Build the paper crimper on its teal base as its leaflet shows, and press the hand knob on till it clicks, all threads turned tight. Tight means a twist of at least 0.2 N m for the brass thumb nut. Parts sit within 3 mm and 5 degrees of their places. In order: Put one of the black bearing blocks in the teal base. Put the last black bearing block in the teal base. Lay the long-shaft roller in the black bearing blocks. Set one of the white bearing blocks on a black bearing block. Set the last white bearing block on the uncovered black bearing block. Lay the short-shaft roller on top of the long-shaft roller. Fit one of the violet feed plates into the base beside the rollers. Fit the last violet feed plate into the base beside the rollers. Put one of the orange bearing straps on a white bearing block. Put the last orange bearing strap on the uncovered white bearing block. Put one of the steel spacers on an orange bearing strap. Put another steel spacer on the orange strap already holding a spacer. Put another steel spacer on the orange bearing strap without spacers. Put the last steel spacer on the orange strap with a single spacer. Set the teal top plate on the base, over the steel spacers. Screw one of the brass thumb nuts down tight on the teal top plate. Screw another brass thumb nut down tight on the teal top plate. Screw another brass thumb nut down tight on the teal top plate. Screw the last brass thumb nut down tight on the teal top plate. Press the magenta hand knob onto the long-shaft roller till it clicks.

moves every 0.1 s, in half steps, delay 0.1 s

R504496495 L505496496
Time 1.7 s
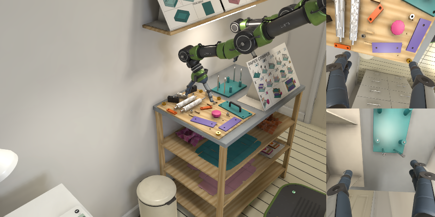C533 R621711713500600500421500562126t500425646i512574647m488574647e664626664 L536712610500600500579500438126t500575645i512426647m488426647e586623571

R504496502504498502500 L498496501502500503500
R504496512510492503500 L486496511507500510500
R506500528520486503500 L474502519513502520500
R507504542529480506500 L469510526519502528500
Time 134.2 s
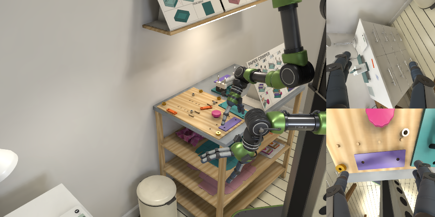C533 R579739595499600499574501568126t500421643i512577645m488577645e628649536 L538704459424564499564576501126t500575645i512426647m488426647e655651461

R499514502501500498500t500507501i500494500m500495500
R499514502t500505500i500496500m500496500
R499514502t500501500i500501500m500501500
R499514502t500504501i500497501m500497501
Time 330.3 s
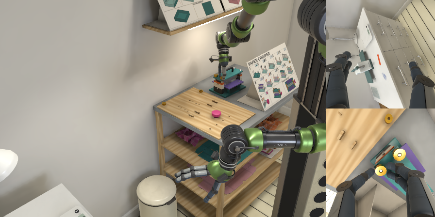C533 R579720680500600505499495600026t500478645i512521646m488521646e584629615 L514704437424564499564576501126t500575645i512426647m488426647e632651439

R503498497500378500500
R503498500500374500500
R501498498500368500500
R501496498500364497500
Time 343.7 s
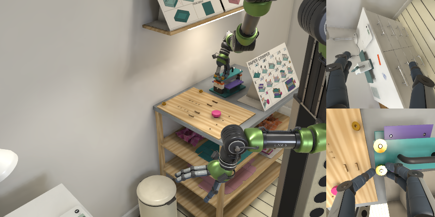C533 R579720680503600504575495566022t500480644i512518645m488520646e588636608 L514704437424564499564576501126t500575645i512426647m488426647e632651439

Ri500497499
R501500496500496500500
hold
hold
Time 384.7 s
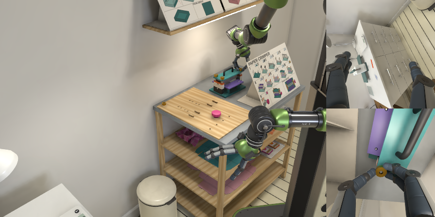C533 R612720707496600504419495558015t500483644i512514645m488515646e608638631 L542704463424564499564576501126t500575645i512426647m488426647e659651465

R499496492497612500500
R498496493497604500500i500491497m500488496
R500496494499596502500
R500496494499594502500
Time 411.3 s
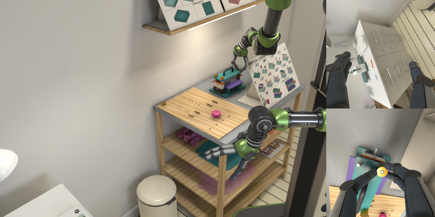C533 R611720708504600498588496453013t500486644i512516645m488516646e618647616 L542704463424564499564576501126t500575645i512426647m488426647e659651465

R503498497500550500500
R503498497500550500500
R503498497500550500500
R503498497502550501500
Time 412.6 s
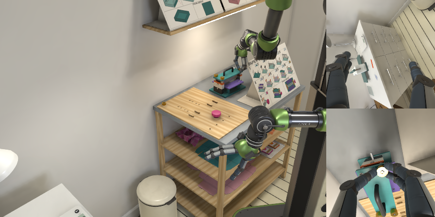C533 R612720708502600496549496413013t500486644i512516645m488516646e616651609 L542704463424564499564576501126t500575645i512426647m488426647e659651465

R501494496500466500500t500499500i500501500m500501500
R501494496500430500500t500498500i500502500m500502500
R501494496500396500500t500498500i500503500m500504500
R500494497500372500500i500503500m500504500
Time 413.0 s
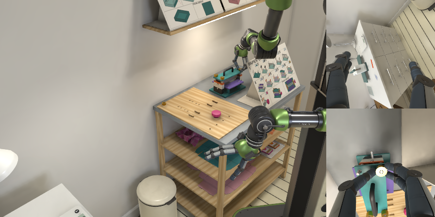C533 R612720707504600497569495428018t500482645i512517646m488518646e617650610 L542704463424564499564576501126t500575645i512426647m488426647e659651465

R498496496500370503500t500500499
R498498499500404503500i500501500m500501500
R498502499500446503500
hold
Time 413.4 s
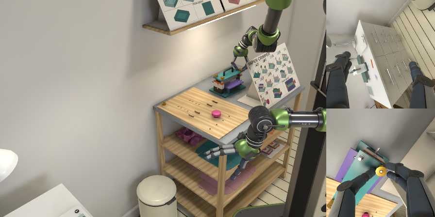C533 R612720707505600499598495481022t500481644i512520646m488521646e619645620 L542704463424564499564576501126t500575645i512426647m488426647e659651465

hold
hold
hold
R501498498500502500500t500500502i500498501m500498501
Rt500501502i500497501m500497501
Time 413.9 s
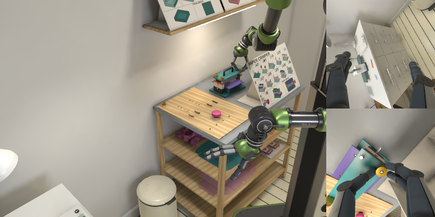C533 R612720707504600500599496490022t500481644i512520646m488521646e619644622 L542704463424564499564576501126t500575645i512426647m488426647e659651465

R501498498500502500500i500496501m500496501
R501498498500502500500t500504501i500495500m500495500
R501500498500506500500t500502500i500494500m500494500
R501500498500508500500i500498499m500498499
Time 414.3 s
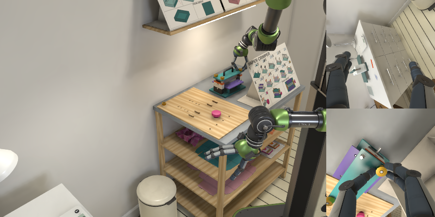C533 R612720707504600500599496489019t500482646i512517647m488518647e619644622 L542704463424564499564576501126t500575645i512426647m488426647e659651465

R501500498500516500500t500512495i500491496m500490496
R501500498500524500500t500523488i500483492m500482492
R501500498500534500500t500531483i500477489m500476489
R501498498500540500500t500529483
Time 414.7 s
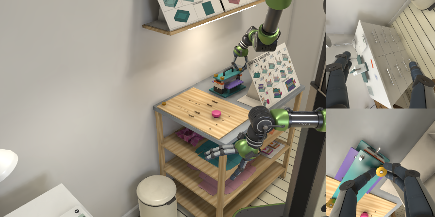C533 R612720707504600499598496481014t500484645i512514646m488516646e619645621 L542704463424564499564576501126t500575645i512426647m488426647e659651465

R501498498500546500500t500528484
R501498498500548500500t500527485
R501498498500548500500
R501498498502548501500
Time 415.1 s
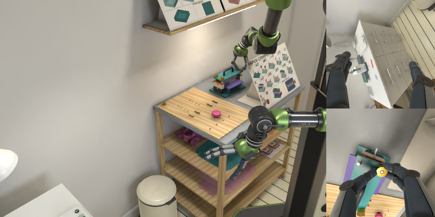C533 R612720707504600498591496458013t500485644i512514646m488516646e619647617 L542704463424564499564576501126t500575645i512426647m488426647e659651465

R501498498502548501500
R501498498503548500500
R501498498501548498500
R501498498500550500500
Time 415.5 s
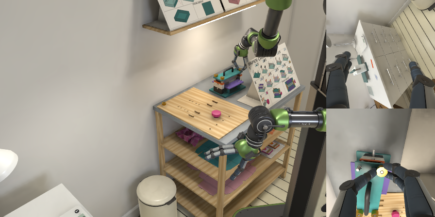C533 R612720708503600497576496435013t500485644i512514646m488516646e618649613 L542704463424564499564576501126t500575645i512426647m488426647e659651465

R501498498500550500500
R501498498502546501500
R501496498502534501500
hold
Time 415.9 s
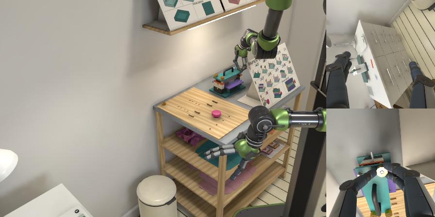C533 R612720708502600496555496417013t500485644i512514646m488516646e617650610 L542704463424564499564576501126t500575645i512426647m488426647e659651465

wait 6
R501496496m500476489
hold
hold
hold
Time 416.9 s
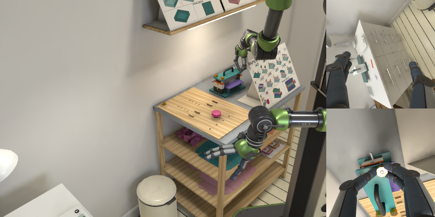C533 R612720708501600496549496413013t500485644i512514646m488516646e616651609 L542704463424564499564576501126t500575645i512426647m488426647e659651465

R500496497500514500500
R500496497500524500500
R500496497500532500500
R500496497501532498500
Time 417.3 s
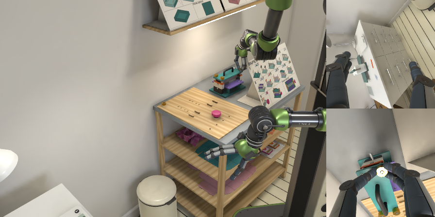C533 R612720708501600496542496410013t500485644i512514646m488516646e616651609 L542704463424564499564576501126t500575645i512426647m488426647e659651465

R500496497501524498500
hold
hold
hold
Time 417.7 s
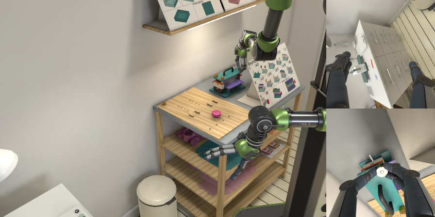C533 R612720708501600496532496405013t500485644i512514646m488516646e615651608 L542704463424564499564576501126t500575645i512426647m488426647e659651465

hold
R500494497t500521490i500483493m500481492
Rt500507497i500494498m500493498
Rt500499500i500501500m500501500
R500490497t500498500i500502500m500502500
R497474497t500498500i500503500m500503500
R490456494500498500500t500497500i500504500m500503500
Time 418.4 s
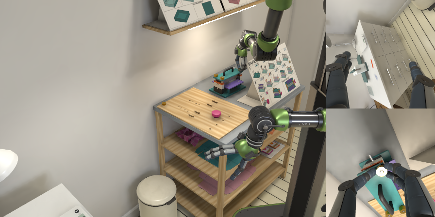C533 R612720708501600496531496405018t500482645i512516646m488518647e615651607 L542704463424564499564576501126t500575645i512426647m488426647e659651465

R462444483498492499500t500491500i500510500m500508500
R434442469497486497500t500492501i500509500
R405452457497482495500
R386464452497480495500
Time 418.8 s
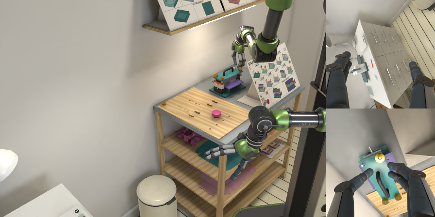C533 R607712706502600496535495406032t500475645i512524647m488524647e614652605 L542704463424564499564576501126t500575645i512426647m488426647e659651465

R376482448495478496500
R373492448494476498500
R372504450493474499500
R373512451493472499500
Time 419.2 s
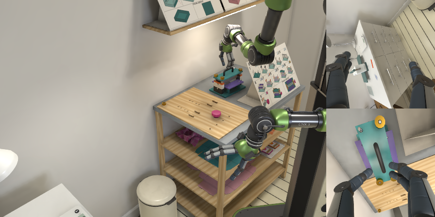C533 R584708697506600494547492412036t500473645i512526646m488526647e609653601 L542704463424565499564576501126t500575645i512426647m488426647e659651465

R373522451492472501500
R375528453493470502500
R375534455492470503500
R375538455492470506500
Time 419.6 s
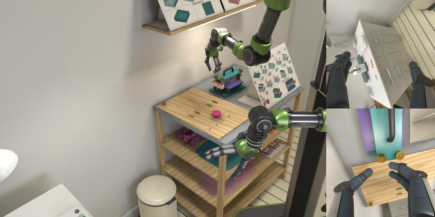C533 R563712689508599491561488422036t500473645i512526646m488526647e604653601 L542704463424564499564576501126t500575645i512426647m488426647e659651465

R376540454493472508500
R379540454496472507500
R379538451498472509500
R379534451501474508500
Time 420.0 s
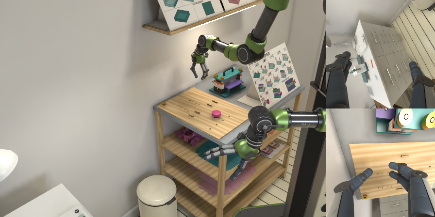C533 R542719681507599488574487434036t500473645i512526646m488526647e597651603 L542704463424565499565576501126t500575645i512426647m488426647e659651465

R378532448501476508500
R377528447503476508500
R377524444506478508500
R378522442509478508500
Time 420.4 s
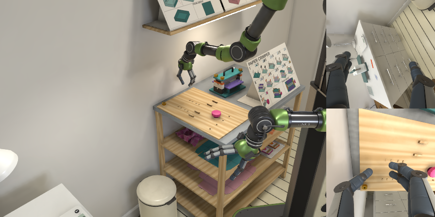C533 R521725673505599490583490445036t500473645i512526646m488526647e589648605 L542704463424565499565576501126t500575645i512426647m488426647e659651465

R379520441509480508500
R381522439509482508500
R388524443510484506500
R400528448510486506500
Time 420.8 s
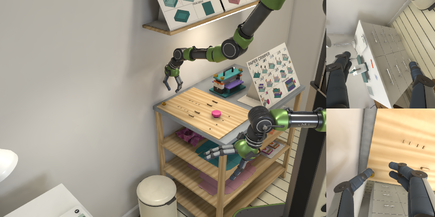C533 R503728665502600494589495454036t500473645i512526646m488526647e578644606 L542704463424565499565576501126t500575645i512426647m488426647e659651465

R426532460509490505500
R451532474
R476522485503496503500
hold
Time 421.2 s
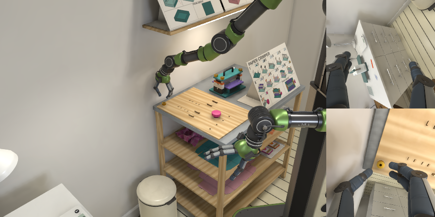C533 R488735658500600499592499460036t500473645i512526646m488526647e567637608 L541704463424565499565576501126t500575645i512426647m488426647e659651465

Rt500499500
hold
hold
Rt500498500
Re504508498 L501504498
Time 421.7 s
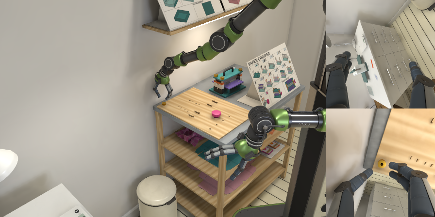C533 R487736657500600500592500461036t500474645i512526646m488526647e564635609 L542704463424564499564576501126t500575645i512426647m488426647e659651465

Re512524492 L501512498e500514500
Re519542487 L501524498e500524500
Re524556484 L501532498e500534500
Re524564484 L501540498e500542500
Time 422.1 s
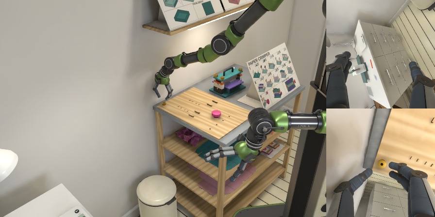C533 R487736657499600500592501461036t500473645i512526646m488526647e566638607 L542706463424564499564576501126t500575645i512426647m488426647e659653465

Re522566484 L501544498e500546500
Re519564487 L501544498e500546500
Re515556489 L503542500e500544500
Re511548494 L503538500e500538500
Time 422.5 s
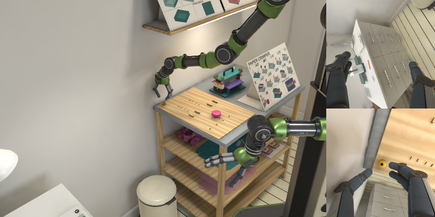C533 R487736657499600500592501461037t500473645i512526646m488526647e570649604 L541714463424564499564576501126t500575645i512426647m488426647e659660465

Re507536495 L503530500e500530500
L503520497e500520500
hold
hold
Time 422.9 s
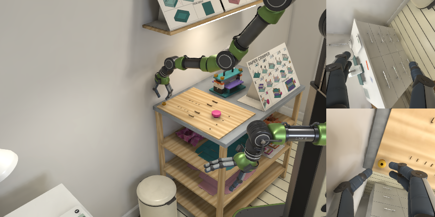C533 R487736657500600500592501461037t500473645i512526646m488526647e572657603 L542719463424564499564576501126t500575645i512426647m488426647e659666465

hold
R503512500
R503528497
R503542497
R503546497
